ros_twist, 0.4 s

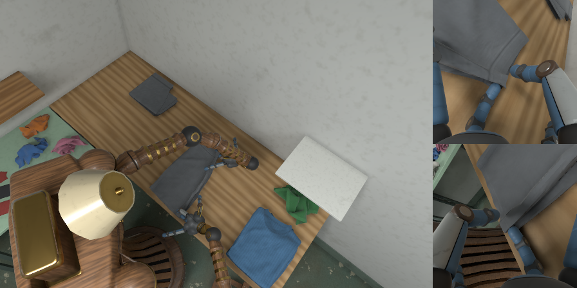R 358 81 840, -35 75 -56, 23 -51 -83, 28, tips 0 -26 179, 146 0 157, 0 22 178, -146 0 157. L 727 347 846, -34 74 -58, -25 53 81, 32, tips 0 26 179, 141 0 162, 0 -25 179, -146 0 157. Base. Camera 251 -399 2520, 25 42 -87, 90 -42 6

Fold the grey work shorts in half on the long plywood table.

right_twist: {linear: {x: 0.002, y: -0.003, z: 0.000}, angular: {x: 0.00, y: 0.00, z: 0.00}}
right_gripper: {position: 0.032}
right_thumb: {thumb_x: 0.000, thumb_y: 0.000, thumb_z: 0.000}
right_index: {index_x: 0.000, index_y: 0.000, index_z: 0.000}
right_middle: {middle_x: 0.001, middle_y: 0.002, middle_z: 0.001}
right_ring: {ring_x: 0.000, ring_y: 0.000, ring_z: 0.000}
left_twist: {linear: {x: 0.000, y: -0.003, z: 0.000}, angular: {x: 0.00, y: 0.00, z: 0.00}}
left_gripper: {position: 0.030}
left_thumb: {thumb_x: 0.000, thumb_y: -0.003, thumb_z: 0.000}
left_index: {index_x: -0.008, index_y: 0.000, index_z: 0.009}
left_middle: {middle_x: 0.000, middle_y: 0.000, middle_z: 0.000}
left_ring: {ring_x: 0.000, ring_y: 0.000, ring_z: 0.000}
cmd_vel: {linear: {x: 0.000, y: 0.000}, angular: {z: 0.000}}
